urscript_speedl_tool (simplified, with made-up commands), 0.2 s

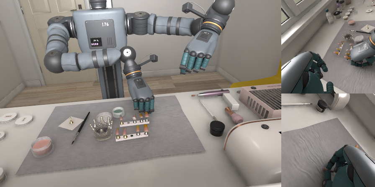R 0 384 575, -2 100 5, 46 5 -89, 0, tips 17 36 106, 19 51 109, 6 43 69, -10 41 61, -22 40 55. L 136 222 549, -18 97 13, 56 0 83, 15, tips 17 -26 106, 18 -67 107, 6 -43 74, -10 -40 66, -22 -39 60. Camera 384, -2 47 88, 100 5 0

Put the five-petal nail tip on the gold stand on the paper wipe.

right: speedl(in_tool([0.001, -0.014, -0.053, 0.00, 0.00, 0.00]), a=5)
right: rq_move(255)
right: set_thumb([0.000, 0.000, 0.000])
right: set_index([0.000, 0.000, 0.000])
right: set_middle([0.000, 0.000, 0.000])
right: set_ring([0.000, 0.000, 0.000])
right: set_little([0.000, 0.000, 0.000])
left: speedl(in_tool([0.000, 0.000, 0.000, 0.00, 0.00, 0.00]), a=5)
left: rq_move(216)
left: set_thumb([0.000, 0.000, 0.000])
left: set_index([0.000, 0.000, 0.000])
left: set_middle([0.000, 0.000, 0.000])
left: set_ring([0.000, 0.000, 0.000])
left: set_little([0.000, 0.000, 0.000])
